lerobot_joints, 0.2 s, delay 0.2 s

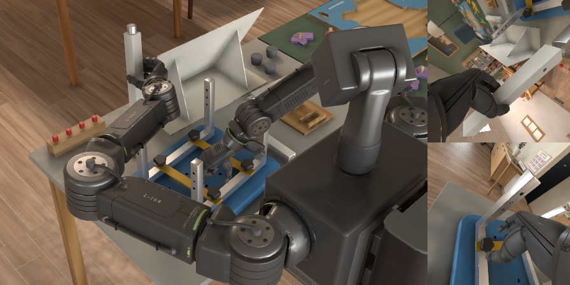R joints 92 42 -121 109 72 -25 13, 471 -77 116, 0 1 -100, 46 89 0, 31, tips 12 9 104, 12 69 106, 5 36 62, -8 34 55, -18 33 50. L joints 91 25 -96 94 15 -41 -13, 677 -11 363, 98 15 -14, -12 97 21, 24, tips 12 -19 104, 17 -56 105, 3 -56 105, -10 -55 102, -24 -54 92. Torso joints 705. Base. Camera -323 669 1203, 55 -51 -66, -68 -74 1
{"right_j1.pos": 91.7, "right_j2.pos": 41.6, "right_j3.pos": -120.8, "right_j4.pos": 108.5, "right_j5.pos": 72.2, "right_j6.pos": -24.7, "right_j7.pos": 13.2, "right_grip.pos": 39, "right_thumb_x.pos": 12.2, "right_thumb_y.pos": 9.1, "right_thumb_z.pos": 104.3, "right_index_x.pos": 12.4, "right_index_y.pos": 69.4, "right_index_z.pos": 105.6, "right_middle_x.pos": 5.4, "right_middle_y.pos": 36.4, "right_middle_z.pos": 62.4, "right_ring_x.pos": -8.3, "right_ring_y.pos": 34.2, "right_ring_z.pos": 55.3, "right_little_x.pos": -18.2, "right_little_y.pos": 33.2, "right_little_z.pos": 49.9, "left_j1.pos": 91.4, "left_j2.pos": 25.3, "left_j3.pos": -95.8, "left_j4.pos": 94.3, "left_j5.pos": 15.5, "left_j6.pos": -40.5, "left_j7.pos": -12.9, "left_grip.pos": 30, "left_thumb_x.pos": 12.5, "left_thumb_y.pos": -18.5, "left_thumb_z.pos": 104.3, "left_index_x.pos": 17.1, "left_index_y.pos": -55.6, "left_index_z.pos": 105.0, "left_middle_x.pos": 3.4, "left_middle_y.pos": -55.6, "left_middle_z.pos": 105.1, "left_ring_x.pos": -10.0, "left_ring_y.pos": -54.9, "left_ring_z.pos": 101.8, "left_little_x.pos": -23.6, "left_little_y.pos": -53.7, "left_little_z.pos": 91.8, "t1.pos": 704.5, "forward.pos": 0.0, "left.pos": 0.0, "turn_left.pos": 0.0}

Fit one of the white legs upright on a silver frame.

{"right_j1.pos": 91.7, "right_j2.pos": 41.6, "right_j3.pos": -120.8, "right_j4.pos": 108.6, "right_j5.pos": 72.2, "right_j6.pos": -24.7, "right_j7.pos": 13.3, "right_grip.pos": 39, "right_thumb_x.pos": 11.9, "right_thumb_y.pos": 8.8, "right_thumb_z.pos": 104.3, "right_index_x.pos": 12.3, "right_index_y.pos": 69.4, "right_index_z.pos": 105.6, "right_middle_x.pos": 5.4, "right_middle_y.pos": 36.4, "right_middle_z.pos": 62.5, "right_ring_x.pos": -8.3, "right_ring_y.pos": 34.2, "right_ring_z.pos": 55.4, "right_little_x.pos": -18.0, "right_little_y.pos": 33.2, "right_little_z.pos": 49.9, "left_j1.pos": 90.3, "left_j2.pos": 25.9, "left_j3.pos": -95.5, "left_j4.pos": 95.2, "left_j5.pos": 13.7, "left_j6.pos": -40.9, "left_j7.pos": -12.3, "left_grip.pos": 12, "left_thumb_x.pos": 10.6, "left_thumb_y.pos": -32.8, "left_thumb_z.pos": 100.4, "left_index_x.pos": 17.7, "left_index_y.pos": -48.3, "left_index_z.pos": 103.2, "left_middle_x.pos": 3.7, "left_middle_y.pos": -52.3, "left_middle_z.pos": 104.1, "left_ring_x.pos": -10.5, "left_ring_y.pos": -53.3, "left_ring_z.pos": 101.5, "left_little_x.pos": -22.6, "left_little_y.pos": -52.4, "left_little_z.pos": 92.0, "t1.pos": 704.5, "forward.pos": 0.0, "left.pos": 0.1, "turn_left.pos": 0.0}
